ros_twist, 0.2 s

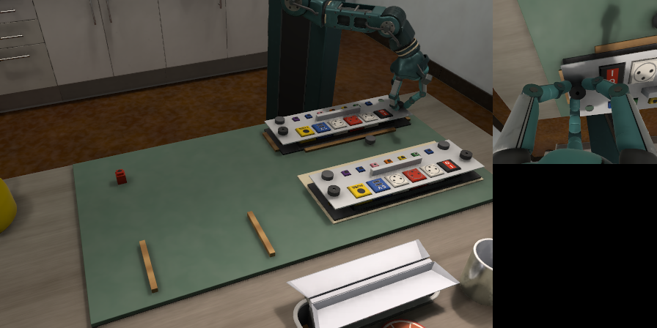R -16 415 815, 1 0 -100, 36 -93 0, 23, tips 0 -15 150, 19 11 152, -19 11 152. Base. Camera 1134 798 1457, -61 -51 -61, -64 77 -1

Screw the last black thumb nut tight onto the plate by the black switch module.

twist: {linear: {x: -0.005, y: -0.004, z: 0.005}, angular: {x: -0.01, y: 0.00, z: 1.25}}
gripper: {position: 0.024}
thumb: {thumb_x: 0.000, thumb_y: -0.011, thumb_z: 0.002}
index: {index_x: 0.013, index_y: 0.003, index_z: 0.003}
middle: {middle_x: -0.015, middle_y: 0.003, middle_z: 0.003}
cmd_vel: {linear: {x: 0.000, y: 0.000}, angular: {z: 0.00}}
